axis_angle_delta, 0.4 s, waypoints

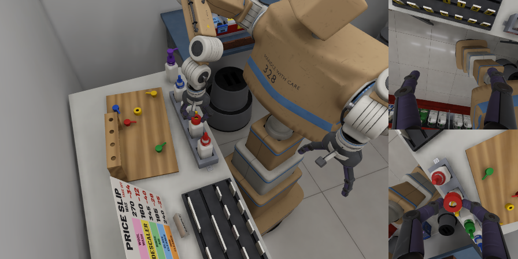R 367 -128 1067, -1 -1 -100, 68 -74 0, 29, tips 0 -24 146, 0 22 146. L 248 291 1205, 0 0 -100, 0 -100 0, 126, tips 0 75 146, 0 -74 147. Base. Camera 717 364 1876, -32 -46 -83, -82 57 0

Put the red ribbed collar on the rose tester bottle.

right position: -0.5 5.2 -1.0; rotation: 0.01 0.00 1.00 32.1; gripper: 1.4; thumb: 0.0 1.5 -0.5; index: 0.0 -2.2 -0.8
left rotation: -0.27 -0.90 0.33 0.1
base: -0.1 0.0 0.0
